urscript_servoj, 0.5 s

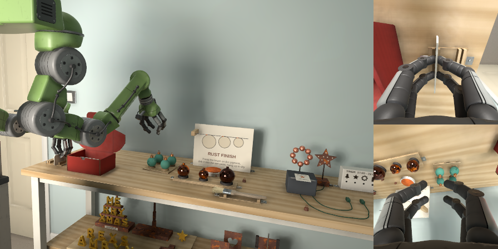R joints 18 -23 80 76 138 130 37, 531 -328 247, 49 -8 -87, 17 99 0, 31, tips 18 -24 146, 18 24 147, -18 24 147, -18 -23 147. L joints 1 4 48 54 131 134 40, 551 208 52, 0 0 -100, -1 100 0, 0, tips 18 7 145, 18 -6 146, -18 -7 146, -18 7 146. Torso joints 734. Base. Camera -642 -819 477, 95 28 -16, 29 -96 5
servoj([0.3224, -0.3989, 1.3900, 1.3305, 2.4038, 2.2625, 0.6421]) # right
rq_move(192) # right
set_thumb([0.018, -0.024, 0.146]) # right
set_index([0.018, 0.024, 0.147]) # right
set_middle([-0.018, 0.024, 0.147]) # right
set_ring([-0.018, -0.023, 0.147]) # right
servoj([0.0219, 0.0658, 0.8395, 0.9373, 2.2790, 2.3326, 0.6961]) # left
rq_move(255) # left
set_thumb([0.018, 0.007, 0.145]) # left
set_index([0.018, -0.006, 0.146]) # left
set_middle([-0.018, -0.007, 0.146]) # left
set_ring([-0.018, 0.007, 0.146]) # left
set_torso([0.734])
set_base([0.000, 0.000, 0.0000])

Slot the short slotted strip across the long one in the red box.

rq_move(191) # right
set_ring([-0.018, -0.024, 0.147]) # right
servoj([0.0212, 0.0404, 1.0124, 0.8872, 2.1412, 2.5210, 0.5588]) # left
set_thumb([0.018, -0.005, 0.139]) # left
set_index([0.018, 0.011, 0.136]) # left
set_middle([-0.018, 0.013, 0.136]) # left
set_ring([-0.018, -0.014, 0.136]) # left
set_base([0.000, 0.000, 0.0001])
